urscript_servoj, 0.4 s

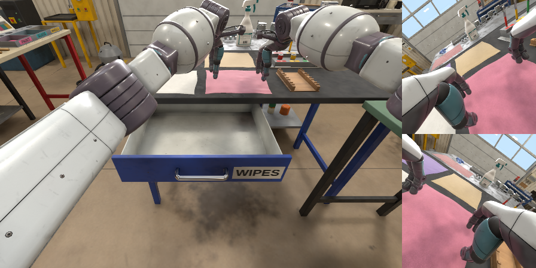R joints 127 28 -85 46 74 -58 23, 1089 -276 902, 2 1 -100, 100 -1 2, 52, tips 21 22 153, 30 94 155, 6 94 155. L joints 121 -3 -57 34 40 -70 32, 1082 -63 915, 1 -1 -100, -100 1 -1, 52, tips 21 -22 153, 30 -94 155, 6 -95 154. Torso joints 278. Base. Head 0 40. Camera 264 -1 1236, 77 0 -64, 0 -100 0
servoj([2.2150, 0.4852, -1.4900, 0.8067, 1.2905, -1.0111, 0.3943]) # right
rq_move(143) # right
set_thumb([0.021, 0.022, 0.153]) # right
set_index([0.030, 0.094, 0.155]) # right
set_middle([0.006, 0.094, 0.155]) # right
servoj([2.1041, -0.0470, -0.9935, 0.5861, 0.6920, -1.2230, 0.5570]) # left
rq_move(144) # left
set_thumb([0.021, -0.022, 0.153]) # left
set_index([0.030, -0.094, 0.155]) # left
set_middle([0.006, -0.095, 0.154]) # left
set_torso([0.278])
set_base([0.000, 0.000, 0.0000])
set_head([0.0003, 0.6989])

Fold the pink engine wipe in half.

servoj([2.2041, 0.4710, -1.4899, 0.7770, 1.2896, -0.9915, 0.3816]) # right
set_middle([0.006, 0.094, 0.154]) # right
servoj([2.1386, -0.0771, -1.1277, 0.4662, 0.8070, -1.1216, 0.5508]) # left
set_middle([0.006, -0.094, 0.154]) # left
set_base([0.000, 0.000, 0.0001])
set_head([-0.0017, 0.6990])
